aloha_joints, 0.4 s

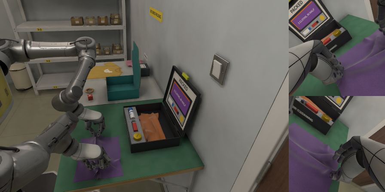R joints 77 70 -95 134 -149 70 -79, 494 -234 52, 8 -1 -100, 100 -4 8, 33, tips 15 26 135, 26 75 136, 7 76 136, -11 43 71. L joints 87 25 -89 113 -137 87 -69, 501 -54 62, 8 0 -100, -100 3 -8, 0, tips 16 -38 133, 26 -49 134, 8 -49 134, -11 -47 60. Torso joints 692. Base. Camera 563 -743 701, 20 82 -53, 97 -22 2
[1.526, 0.436, -1.559, 1.975, -2.396, 1.526, -1.213, 0.00, 0.016, -0.038, 0.133, 0.026, -0.049, 0.134, 0.008, -0.049, 0.134, -0.011, -0.047, 0.060, 1.346, 1.230, -1.659, 2.346, -2.602, 1.213, -1.379, 0.32, 0.015, 0.026, 0.135, 0.026, 0.075, 0.136, 0.007, 0.076, 0.136, -0.011, 0.043, 0.071, 0.692, 0.000, 0.000, 0.000]

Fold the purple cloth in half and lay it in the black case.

[1.526, 0.436, -1.559, 1.975, -2.395, 1.526, -1.213, 0.00, 0.018, -0.056, 0.127, 0.022, -0.041, 0.130, 0.006, -0.041, 0.130, -0.011, -0.047, 0.060, 1.303, 1.210, -1.665, 2.330, -2.644, 1.205, -1.363, 0.32, 0.015, 0.026, 0.135, 0.026, 0.075, 0.136, 0.007, 0.075, 0.135, -0.011, 0.043, 0.071, 0.692, 0.000, 0.000, 0.000]
